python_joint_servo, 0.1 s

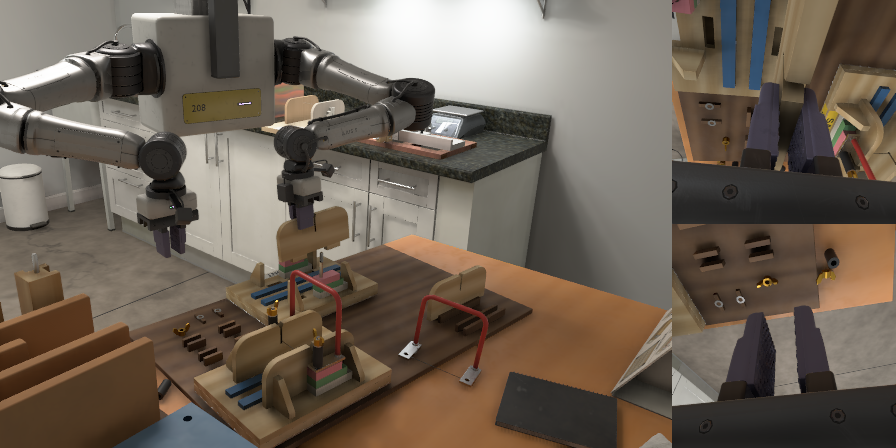R joints 82 61 -97 119 -100 79 54, 436 -291 249, 0 0 -100, 8 -100 0, 18. L joints 80 21 -101 116 70 -85 12, 402 24 223, 10 5 -99, 99 7 10, 11. Torso joints 572. Base. Camera 1436 -668 698, -74 56 -36, 60 80 3
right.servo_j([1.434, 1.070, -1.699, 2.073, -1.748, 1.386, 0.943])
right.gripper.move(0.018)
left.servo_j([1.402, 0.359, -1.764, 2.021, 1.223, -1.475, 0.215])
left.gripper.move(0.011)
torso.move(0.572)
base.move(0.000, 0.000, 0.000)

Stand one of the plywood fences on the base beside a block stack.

right.servo_j([1.434, 1.070, -1.699, 2.073, -1.749, 1.385, 0.943])
left.servo_j([1.339, 0.348, -1.807, 1.977, 1.147, -1.435, 0.209])
left.gripper.move(0.000)
